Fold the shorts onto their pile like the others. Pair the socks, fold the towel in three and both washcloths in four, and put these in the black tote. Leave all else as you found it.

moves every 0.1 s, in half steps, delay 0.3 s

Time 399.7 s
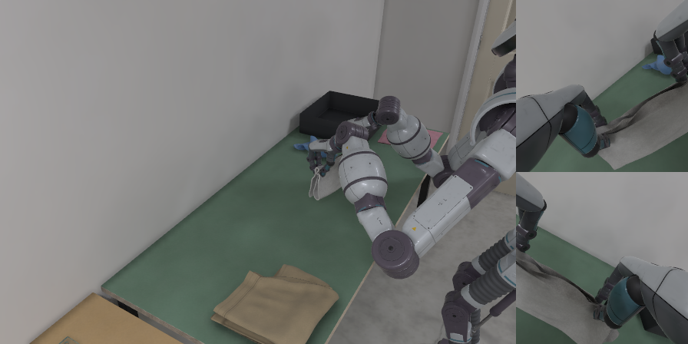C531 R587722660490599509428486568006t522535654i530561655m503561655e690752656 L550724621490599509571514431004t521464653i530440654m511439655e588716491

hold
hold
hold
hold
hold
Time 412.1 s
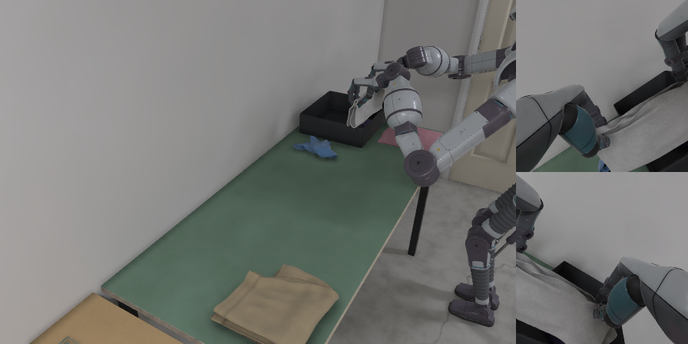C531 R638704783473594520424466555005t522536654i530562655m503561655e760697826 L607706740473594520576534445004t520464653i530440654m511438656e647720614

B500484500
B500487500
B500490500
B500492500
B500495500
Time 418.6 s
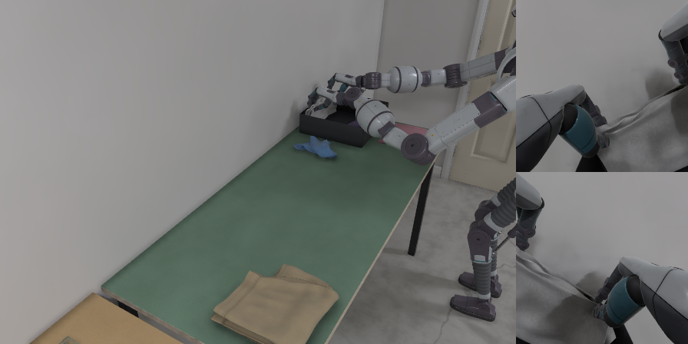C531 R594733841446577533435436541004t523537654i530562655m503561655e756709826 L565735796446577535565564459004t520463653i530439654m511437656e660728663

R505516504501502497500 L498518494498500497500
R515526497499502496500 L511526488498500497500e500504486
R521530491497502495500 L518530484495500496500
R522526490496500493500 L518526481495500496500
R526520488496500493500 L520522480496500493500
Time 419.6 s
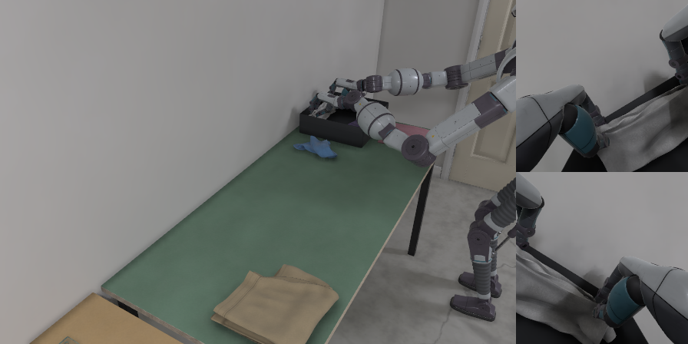C531 R597741838450581531431442544004t523537654i530562655m503561655e757710825 L569742794451581532569558457004t520463653i530439654m511438656e660729661

R530516487495500492500 L522518479495500492500
R527518487495500492500 L525518479495500492500
R527520487496500491500 L525520479493500493500
R527520487496502491500 L525520479493500493500
R528520489495502492500 L523520480495500492500
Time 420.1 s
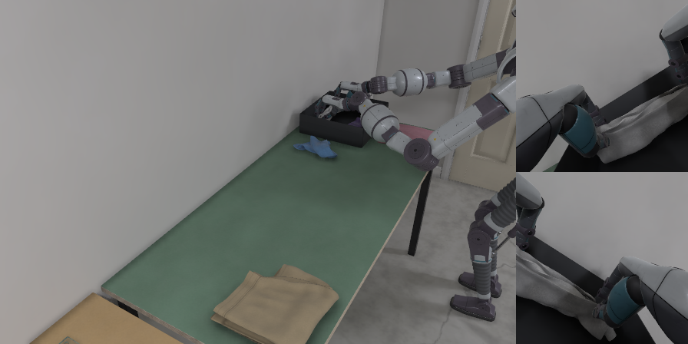C531 R604745834455585528428447545004t523537654i530562655m503561655e762710828 L576746789456585529572553455004t520463653i530439654m511438656e662730656

R528520489495500492500 L523522480496500493500
R527522490497500492500e515498509 L523522480496500493500
R526522488497500492500 L523524480494500494500
R524524489 L520524482494500494500
R521520491497500495500 L516520485497500495500e502500484
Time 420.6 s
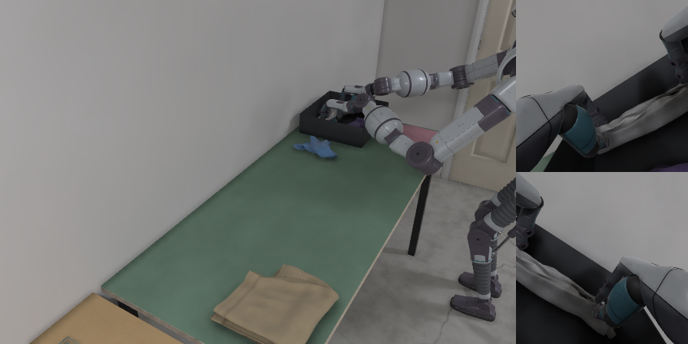C531 R611750830461589524425454548004t523537654i530562655m503560654e766712828 L583751785461589525575546453004t520463653i530439654m511438656e663732652

R517518493497500495500 L513518487497500495500
R512512497 L510514489
hold
hold
R502502503
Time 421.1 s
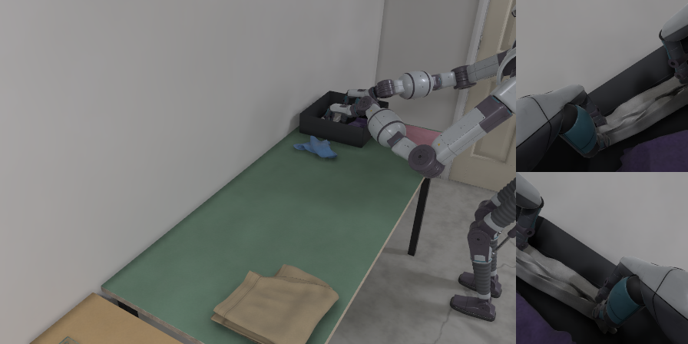C531 R616755827464591522423458549004t523537654i530562655m503560654e769712829 L588756782465591523577542451004t520464653i530440654m511438655e665734648

hold
hold
hold
R502498503t502538486i498477489m504490494 L498500497t505464487i498522489m496512492
R502496503t501524492i499491495m502500497 L498498497t503477493i499505497m495501496
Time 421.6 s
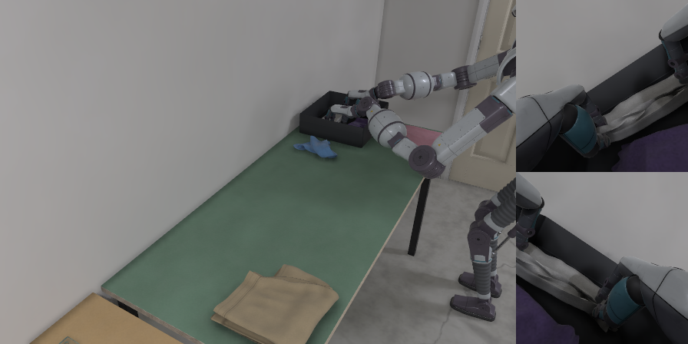C531 R617756826465591522423459549004t523537654i530562655m503560654e770713829 L589757781466591522577541451004t520464653i530440654m511438655e665734648

Rt499502498i500515500m501519500 Lt502499499i500484501m497484500
Rt497489500i499525501m499523501 Lt502511501i500472501m498475501
R501500504t498486500i500523500m501520500 Lt501514501i500473499m499479500
Rt498485500i500521498m501517500 Lt500515501i499478498m499483499
Rt499494500i500508499m500509500 Lt500505500i500493499m499493499
Rt500499500i500502499m500504500 Li500501500m500497500
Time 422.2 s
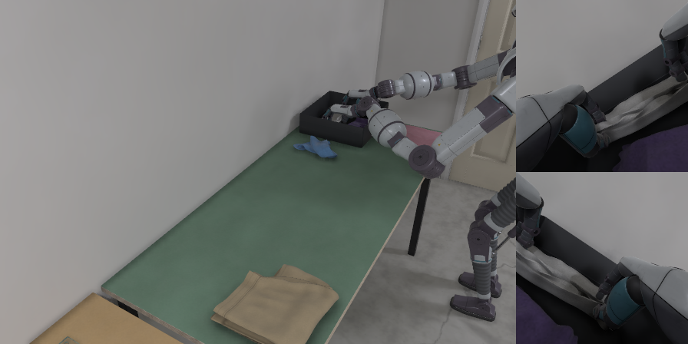C531 R617755826465591522423459549019t523537653i530575655m505576654e770712829 L588757781466591522577541451018t521463652i530425655m507425655e665734648

Rt500502500i500497500 Lt500498500
Ri500498500
hold
hold
hold
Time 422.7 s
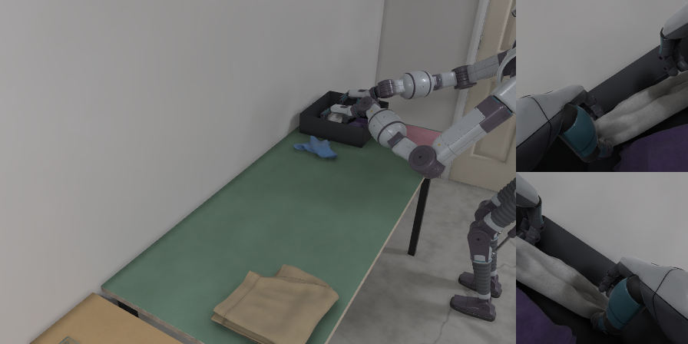C531 R617755827465591522423459549047t521524653i530591654m506591655e770712829 L588757781466591522577541451046t521475653i530409654m506409654e665734648

hold
hold
R501500497 L499498498
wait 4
R502494499499500498500 L503494498
R505486497 L507488496499500498500
R510476493498500497500 L510478493498500497500
R512472490497500495500 L512472492497500495500
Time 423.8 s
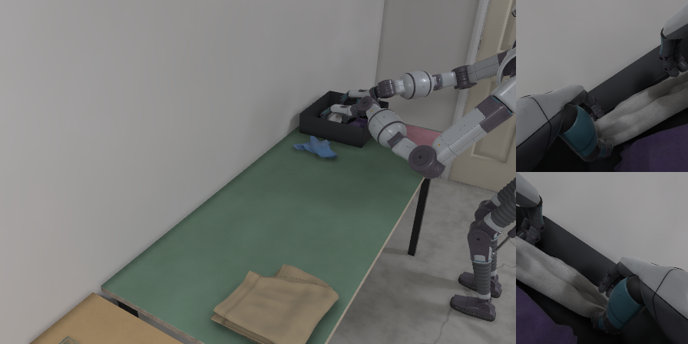C531 R617755826465591522423459549045t521525653i530591654m506591655e770712829 L588757781466591522577541451044t521474653i530410654m506410654e665734648

R511464491497500495500e498478516 L512464492497500495500
R508460495497500495500 L510460493497500495500
R507456496496500493500 L507458496496500493500
R505456497496500493500 L506456498496500493500
R504460495496500493500 L505458497496500493500e478478507
